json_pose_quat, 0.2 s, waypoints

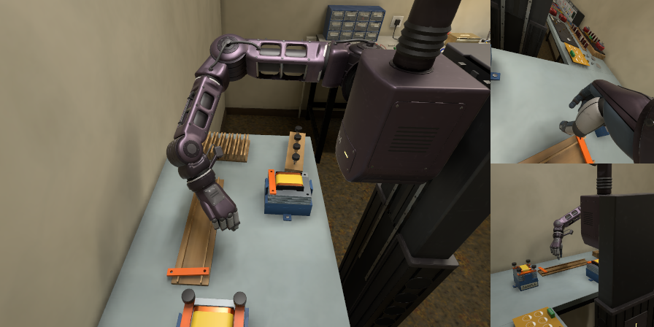R 368 70 117, -9 -5 -100, -70 71 2, 17, tips 13 19 104, 13 59 105, 6 37 62, -8 34 55, -18 32 50. Base. Camera 309 476 662, 3 -75 -66, -100 -5 1
{"arm": {"position": [0.368, 0.070, 0.117], "rotation": [0.049, 0.379, -0.924, 0.008], "gripper": 0.017, "thumb": [0.013, 0.019, 0.104], "index": [0.013, 0.059, 0.105], "middle": [0.006, 0.037, 0.062], "ring": [-0.008, 0.034, 0.055], "little": [-0.018, 0.032, 0.050]}, "base": [0.000, 0.000, 0.000]}

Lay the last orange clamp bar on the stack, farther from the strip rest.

{"arm": {"position": [0.392, 0.100, 0.108], "rotation": [-0.007, 0.252, -0.968, -0.016], "thumb": [0.013, 0.019, 0.105], "index": [0.013, 0.060, 0.105], "ring": [-0.009, 0.034, 0.055]}}
